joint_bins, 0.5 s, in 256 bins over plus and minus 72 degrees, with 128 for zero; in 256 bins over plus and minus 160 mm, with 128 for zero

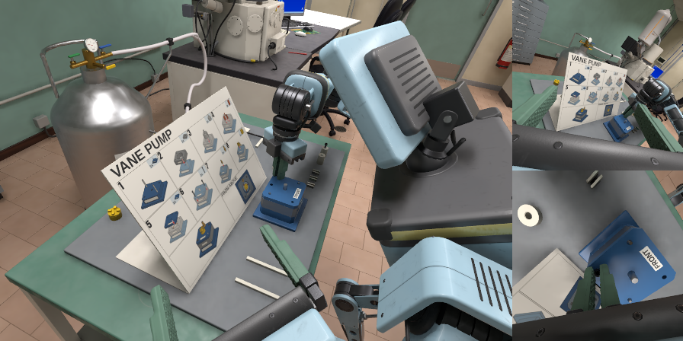R joints 139 20 -82 104 -74 99 -155, 447 -42 101, 0 0 -100, -87 50 0, 9. L joints 46 70 54 115 -59 78 9, 389 416 331, 71 -68 -16, -62 -72 32, 110. Torso joints 283. Base. Camera 312 562 588, 25 -74 -62, -92 -38 9

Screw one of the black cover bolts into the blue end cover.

134 129 121 128 132 121 201 0 128 128 128 128 128 128 128 255 128 128 128 128
